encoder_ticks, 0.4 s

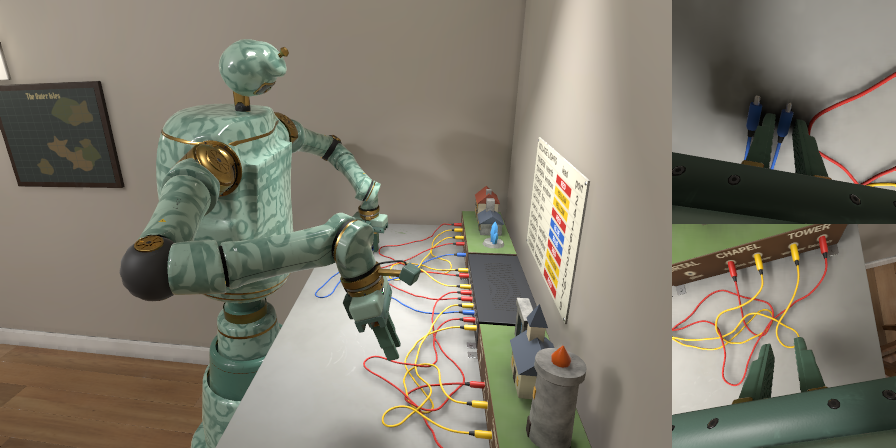R joints 44 77 -42 115 93 -88 60, 464 -412 162, 35 -1 -94, -1 -100 0, 24. L joints 48 68 -76 124 81 -94 162, 333 325 14, 3 11 -99, 97 -26 0, 21. Torso joints 337. Base. Camera 518 -1057 641, -20 91 -36, 98 20 -5
2552,2929,1568,3354,3107,1052,2736,24,2595,2825,1185,3459,2965,978,3896,21,337,0,0,2048

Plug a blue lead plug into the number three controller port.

2552,2929,1568,3354,3107,1052,2736,24,2595,2824,1185,3457,2966,978,3895,0,337,0,0,2048
